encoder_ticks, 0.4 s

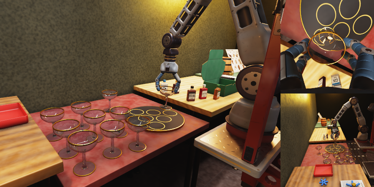R joints 1 17 124 1 39 -37, 732 -5 161, 0 1 -100, 81 58 0, 73, tips 19 -46 147, 18 43 147, -18 44 147, -18 -47 146. Torso joints 348. Camera 100 741 412, 72 -63 -28, -65 -76 5
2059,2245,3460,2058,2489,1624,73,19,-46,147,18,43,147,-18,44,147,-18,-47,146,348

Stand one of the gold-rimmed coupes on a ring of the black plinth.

2100,2258,3490,2050,2448,1602,58,18,-35,146,18,23,144,-18,23,144,-18,-23,144,348
